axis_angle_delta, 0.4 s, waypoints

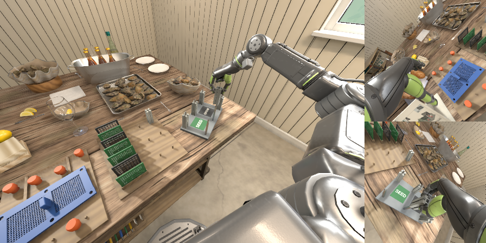R 511 -415 212, 0 -3 -100, 77 64 -2, 20, tips 15 29 124, 24 65 125, 6 63 125, -10 42 56, -22 41 52. L 353 412 324, 1 -1 -100, -100 0 -1, 96, tips 15 12 123, 21 -106 124, 4 -106 125, -13 -107 122, -28 -104 102. Base. Camera 95 -34 547, 64 -30 -71, -42 -91 0

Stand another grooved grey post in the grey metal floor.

right position: -0.4 -0.2 -1.2; rotation: 0.35 -0.93 0.02 0.9; gripper: 0.6; thumb: 0.2 1.9 -0.6; index: -0.2 -0.9 -0.3; middle: -0.1 -1.0 -0.4; ring: 0.0 0.0 0.0; little: 0.0 0.1 -0.1
left position: 0.0 0.0 0.0; rotation: -0.95 0.30 0.03 0.1
base: 0.0 0.0 0.0
